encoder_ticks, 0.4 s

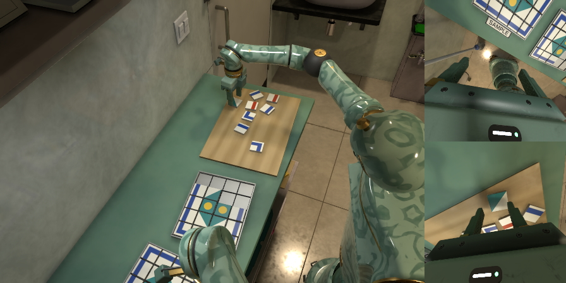R joints 116 66 -102 66 -121 111 -13, 551 -546 899, 0 0 -100, -41 -91 0, 52. L joints 152 48 -111 102 164 -121 93, 477 250 1087, 1 0 -100, 1 -100 0, 110. Torso joints 200. Base. Camera 391 454 1801, 17 -64 -75, -98 -18 -8
3370,2798,892,2797,671,3309,1905,52,3772,2593,786,3211,3912,666,3110,110,200,0,0,2048

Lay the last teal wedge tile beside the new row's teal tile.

3364,2798,892,2777,671,3299,1895,52,3772,2592,786,3210,3912,666,3110,110,200,0,0,2048
